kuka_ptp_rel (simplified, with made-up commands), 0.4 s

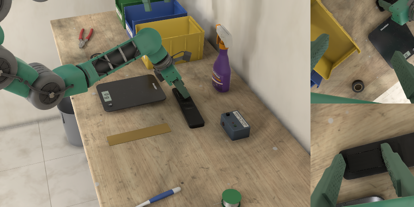R joints -25 -6 36 63 142 79 10, 551 -44 28, 50 -4 -86, -8 -100 0, 58. L joints -3 -7 83 41 142 140 -98, 525 150 274, 10 -26 -96, -80 -60 8, 104. Torso joints 433. Base. Camera 108 -1146 866, 23 76 -60, 95 -31 -2

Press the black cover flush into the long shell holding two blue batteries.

R: PTP_REL {A1 0.72, A2 2.22, A3 0.55, A4 -2.31, A5 0.90, A6 4.05, A7 -3.59}
R: GRIP(17.8)
L: PTP_REL {A1 0.02, A2 0.31, A3 -0.14, A4 -0.15, A5 0.04, A6 -0.07, A7 0.02}
